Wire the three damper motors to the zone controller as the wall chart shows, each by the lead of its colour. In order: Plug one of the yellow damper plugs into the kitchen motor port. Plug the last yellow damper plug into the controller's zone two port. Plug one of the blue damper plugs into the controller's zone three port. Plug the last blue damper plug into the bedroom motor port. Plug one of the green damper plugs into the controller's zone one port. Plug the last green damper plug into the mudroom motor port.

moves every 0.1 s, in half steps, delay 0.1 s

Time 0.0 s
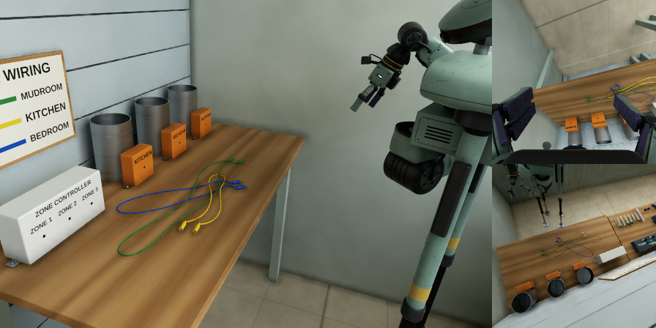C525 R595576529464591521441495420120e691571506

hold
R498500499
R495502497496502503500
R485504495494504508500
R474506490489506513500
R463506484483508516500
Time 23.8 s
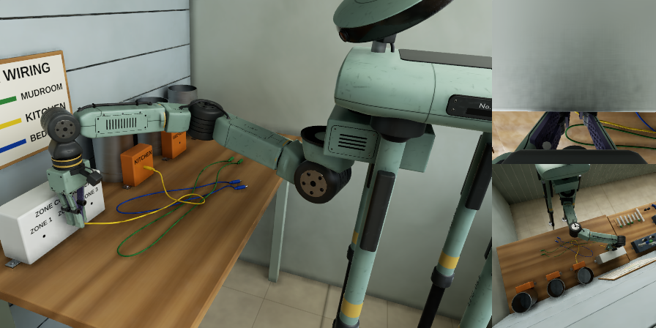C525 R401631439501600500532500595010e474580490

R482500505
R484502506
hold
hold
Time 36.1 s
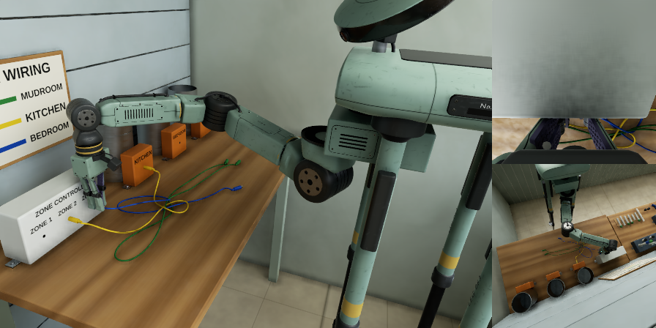C525 R407631458503600500532499595010e483577502

hold
R492500503
R501500498
R504500497
Re505490503
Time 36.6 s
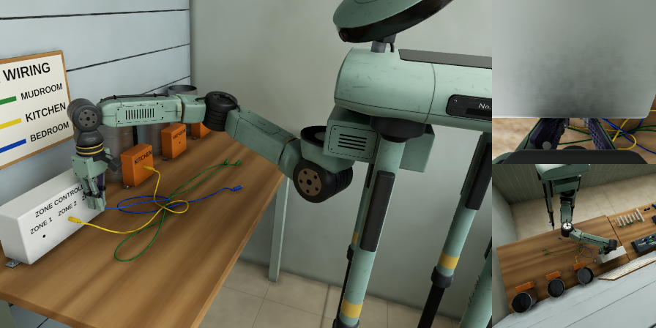C525 R407631458501600500532500595010e484577503

hold
hold
R501498498
R498498499500500500510
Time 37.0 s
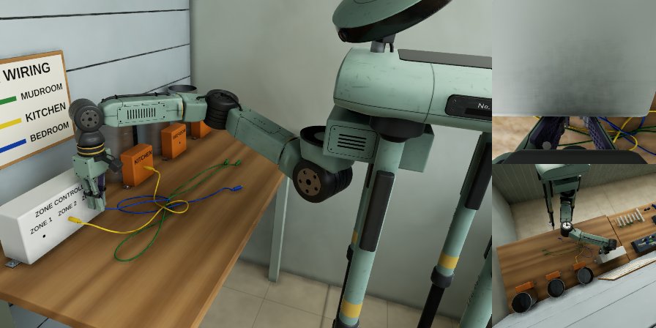C525 R407631458500600500533500595010e485576504

hold
hold
hold
R502496501
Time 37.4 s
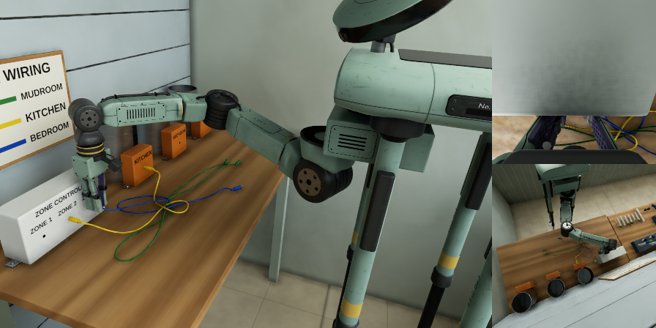C525 R407631458500600500533500595020e485576503

R507482499
R514464498
R537454502499502502500
R562452510498508508500
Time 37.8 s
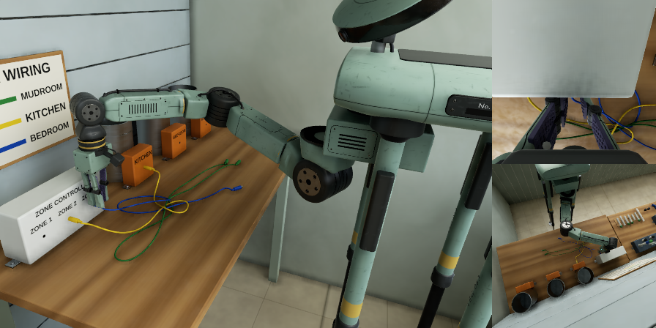C525 R410625458499600500533500594020e487573505

R588456529500526522500e601460576
R604462546502544537500e638464591
R608470557498560546500e653498596
R600478560492572549500e654516581
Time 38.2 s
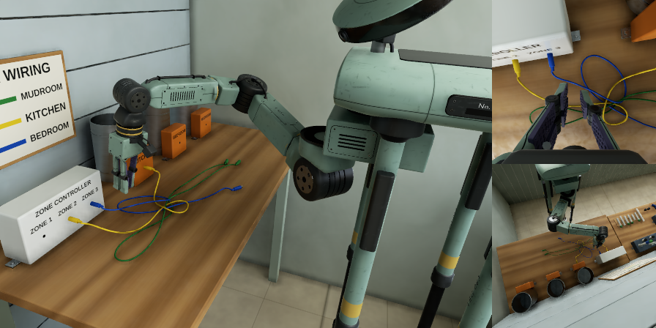C525 R427617465480598503552508585020e505567518

R595484561486580547500e655512561
R591486560483582540500e645502539
R589490559476584531500
R590494561471588519500
